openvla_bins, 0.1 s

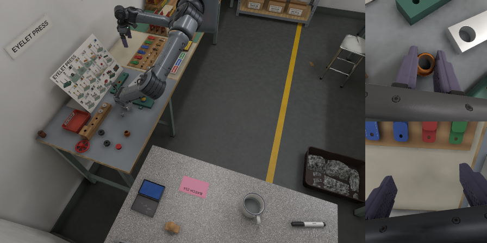R -388 -571 1594, 4 56 83, -12 82 -55, 94. L -389 -155 1445, -27 -13 95, 91 -36 21, 26. Base. Camera 1919, -4 -56 -83

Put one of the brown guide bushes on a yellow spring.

128 128 128 128 128 128 255 129 123 121 128 128 128 50 128 128 128
